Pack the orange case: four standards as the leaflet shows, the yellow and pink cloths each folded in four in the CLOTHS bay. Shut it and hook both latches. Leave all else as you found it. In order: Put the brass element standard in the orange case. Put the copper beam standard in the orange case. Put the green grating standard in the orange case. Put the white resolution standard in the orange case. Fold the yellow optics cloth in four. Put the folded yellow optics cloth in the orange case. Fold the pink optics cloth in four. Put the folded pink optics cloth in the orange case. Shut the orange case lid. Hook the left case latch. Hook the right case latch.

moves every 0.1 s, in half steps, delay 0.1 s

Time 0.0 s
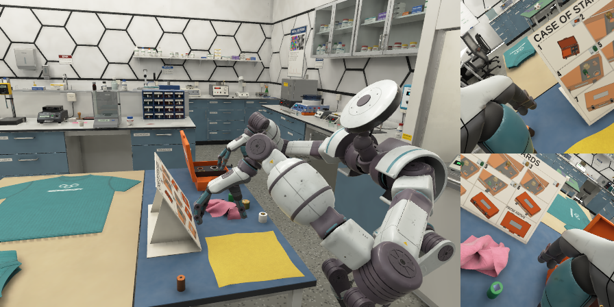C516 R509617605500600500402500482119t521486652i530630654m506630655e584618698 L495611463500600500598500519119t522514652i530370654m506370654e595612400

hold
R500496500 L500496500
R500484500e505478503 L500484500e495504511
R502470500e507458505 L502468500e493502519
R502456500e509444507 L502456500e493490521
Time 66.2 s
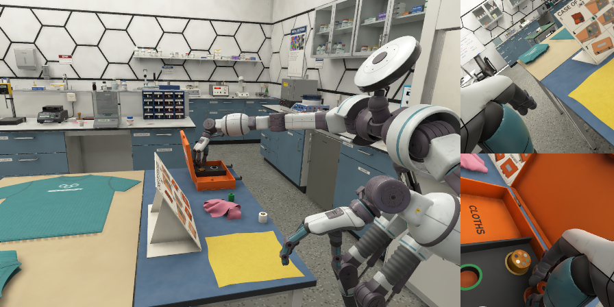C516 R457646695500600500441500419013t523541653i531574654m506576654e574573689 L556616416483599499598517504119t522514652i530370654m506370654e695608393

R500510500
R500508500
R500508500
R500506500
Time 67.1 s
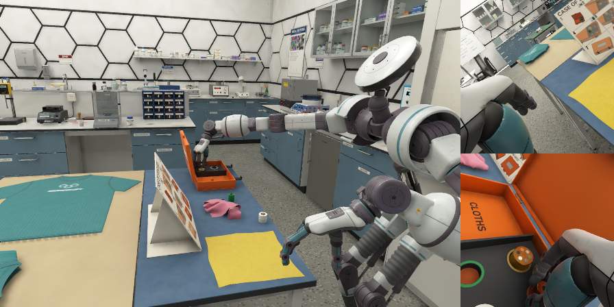C516 R457648695500600500441500419013t523541652i531574654m506576654e574574688 L556616416483598500598517504119t522514652i530370654m506370654e695608393

hold
hold
R500498500
hold
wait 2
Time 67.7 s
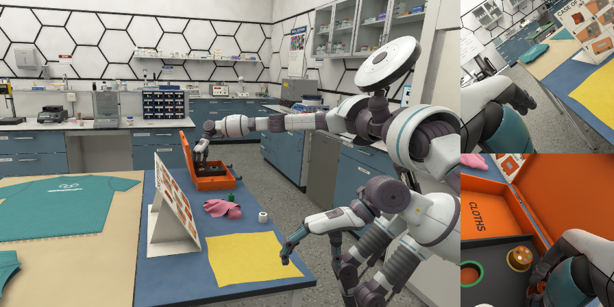C516 R457648695500600500441500419013t523541653i531574654m506576654e574574688 L556616416483599499598517504119t522514652i530370654m506370654e695608393

hold
R500500500t500513496i499492497m500494497
Rt501500500i500499500m500499500
Rt500499500i500501500m500501500
hold
Rt500500499i500501500m500501500
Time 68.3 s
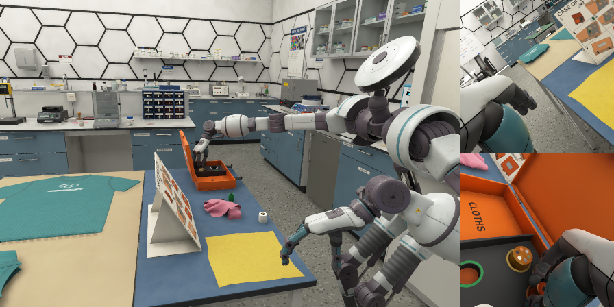C516 R457648695500600500441500419017t523539653i531575654m506578655e574574688 L556616416483599499598517504119t522514652i530370654m506370654e695608393

Rt500499500i500501500
Rt500495500i500505500m501504499
Rt499492500i499509500m501507499
Rm500506500
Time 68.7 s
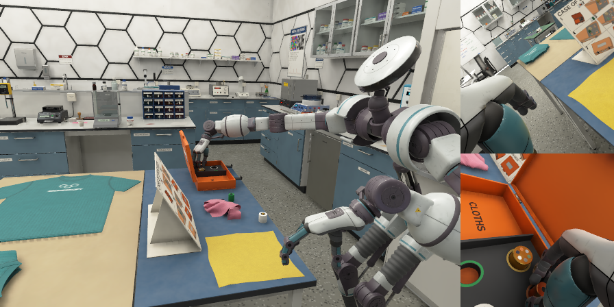C516 R457648695500600500441500419026t523535653i531580654m506582654e574574688 L556616416483599499598517504119t522514652i530370654m506370654e695608393

Rt499497500i499504500m500502500
R500496500
R500490500
R502472500
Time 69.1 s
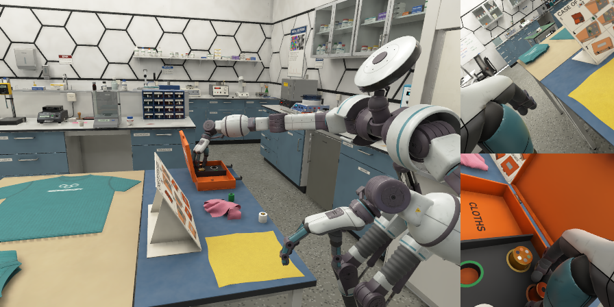C516 R457647695500600500441500419032t522532653i530584654m506584654e574574688 L556616416483599499598517504119t522514652i530370654m506370654e695608393

R502452500
R505430493500502500500
R509416480500508500500
R520428457500516500500
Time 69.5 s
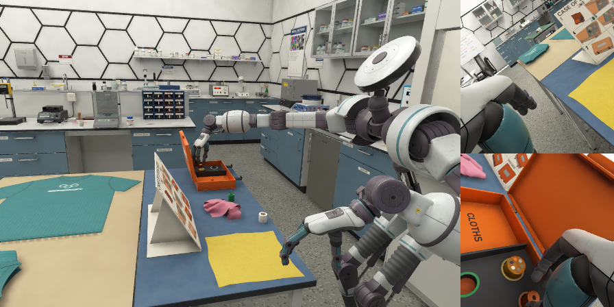C516 R458634694500600500439500420032t522532653i530584654m506584654e578569693 L556616416483599500598517504119t522514652i530370654m506370654e695608393

R533464431500524500500e575472558
R542496411498530500500e585474557
R546506399498532500500
R548508394498534500500
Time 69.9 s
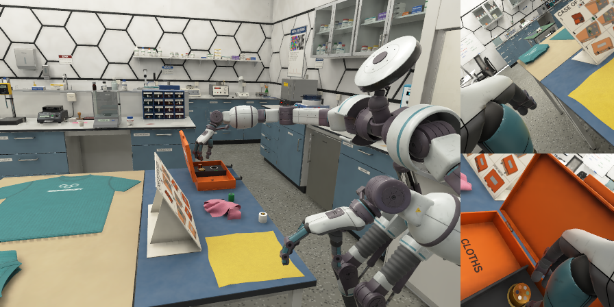C516 R466630678500600501425501434032t522532653i530584654m506584654e594563704 L556616416483598500598517504119t522514652i530370654m506370654e695608393

R547508392498534500500
R548508394496534501500
R548508396496536501500
R548506396498536500500
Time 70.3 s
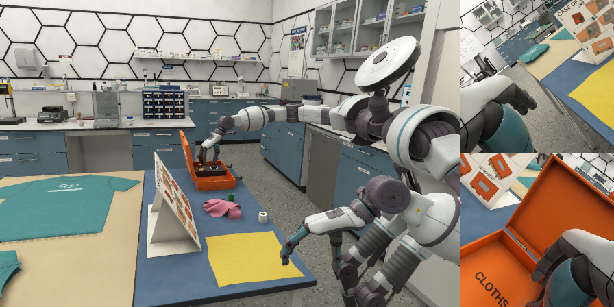C516 R476631656500600500411500454032t522532653i530584654m506584654e603561709 L556616416483599500598517504119t522514652i530370654m506370654e695608393

R548506394498536500500
R548508394498534500500e496496499
R548508396498534500500
R546504397500536500500
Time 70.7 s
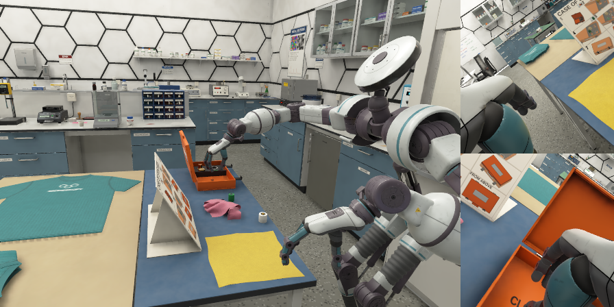C516 R485633638500600500403500474032t522532653i530584654m506584654e604561710 L556616416483599499598517504119t522514652i530370654m506370654e695608393

R546506397500536498500
R546508397500536498500
R546508397500536500500
R544506397500534500500e434526461
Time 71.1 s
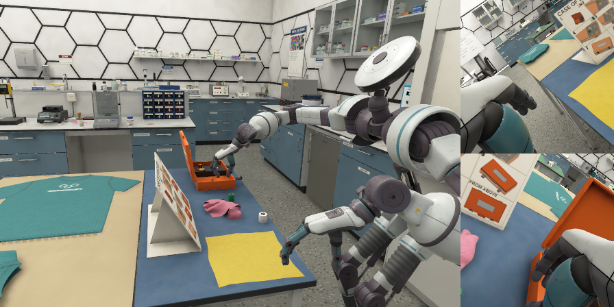C516 R496634614500600500400500503032t522532653i530584654m506584654e594565704 L556616416483599499598517504119t522514652i530370654m506370654e695608393

R543506401500532500500e427526452
R540506410500530498500
R534506425500526498500
R523506448500518498500
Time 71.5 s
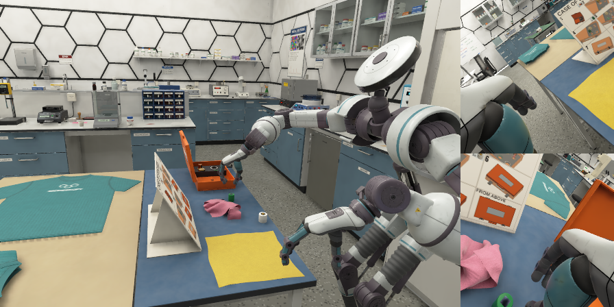C516 R504635598499600499402499522032t522532653i530584654m506584654e584569697 L556616416483599499598517504119t522514652i530370654m506370654e695608393

R512504474
hold
hold
hold
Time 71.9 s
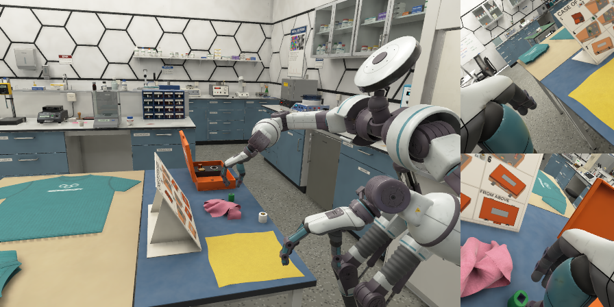C516 R506635593500600500404500527032t522532653i530584654m506584654e578573692 L556616416483599499598517504119t522514652i530370654m506370654e695608393

hold
hold
R498502502
hold
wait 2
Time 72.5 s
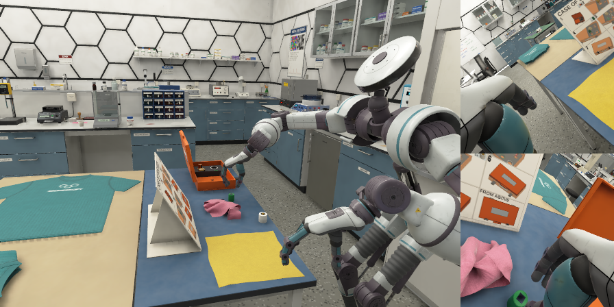C516 R506636593500600500404500527032t522532653i530584654m506584654e578573692 L556616416483599499598517504119t522514652i530370654m506370654e695608393

R497520492t500496500i500504500m499504500
R494542487
R494562487e488522484
R495562493e492520487
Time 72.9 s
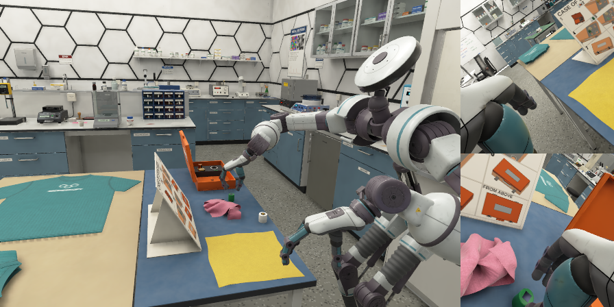C516 R505641592500600500404500527039t522529653i530588654m505588654e577575691 L556616416483599499598517504119t522514652i530370654m506370654e695608393

R497554496e497518492
R500538500
R500518500
hold
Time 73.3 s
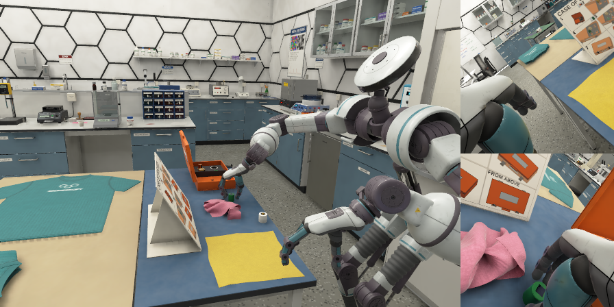C516 R505651591500600500404500527040t522528653i530588654m505588654e576578689 L556616416483599499598517504119t522514652i530370654m506370654e695608393

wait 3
Rt500501500i500499500m500499500
Rt500505500i500496500m500496500
Rt500508500i500492500m500492500
Rt500510500i500490500m500490500
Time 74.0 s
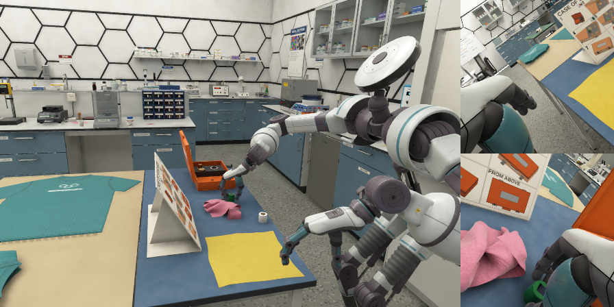C516 R505651591500600500404500527031t522532653i530584654m505584654e576579689 L556616416483599499598517504119t522514652i530370654m506370654e695608393

Rt500502500i500498500m501500500
Rt501511497i500494498m501499499
Rt502523492i500486494m501496497
Rt503530489i499480493m500491497
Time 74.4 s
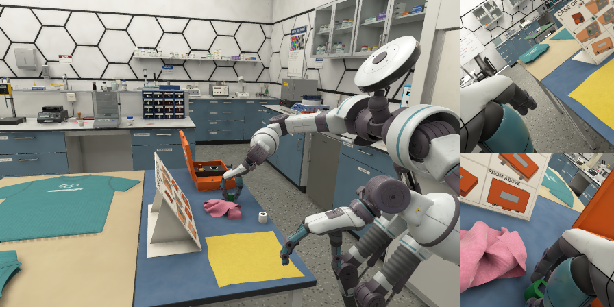C516 R505651591500600500404500527023t522538652i530580654m506581654e576579689 L556616416483599499598517504119t522514652i530370654m506370654e695608393

R500498500m500492497
R500486500t504529490i499478493m500490497
R500472500t503523493i500482495m500492498
R500452502t503519494i500485495m500494498
